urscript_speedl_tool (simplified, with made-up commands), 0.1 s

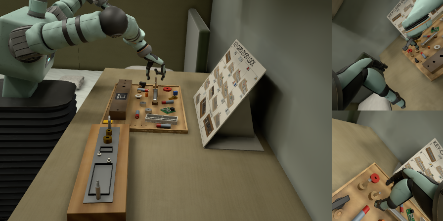R -21 432 1285, 0 100 0, 100 0 2, 31, tips 13 7 105, 13 65 105, 5 37 62. L -222 259 1436, 0 100 0, -99 0 -13, 81, tips 13 10 103, 18 -89 104, 3 -90 105. Base. Camera 1327, 2 41 91, 100 -5 0

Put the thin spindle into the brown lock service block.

right: speedl(in_tool([0.000, 0.000, 0.000, 0.00, 0.00, 0.00]), a=5)
right: rq_move(202)
right: set_thumb([0.001, 0.029, -0.003])
right: set_index([0.000, -0.019, 0.000])
right: set_middle([0.000, 0.000, 0.000])
left: speedl(in_tool([0.000, 0.000, 0.000, 0.00, 0.00, 0.00]), a=5)
left: rq_move(0)
left: set_thumb([0.000, 0.000, 0.000])
left: set_index([0.000, 0.000, 0.000])
left: set_middle([0.000, 0.000, 0.000])
set_base([0.000, 0.000, 0.00])
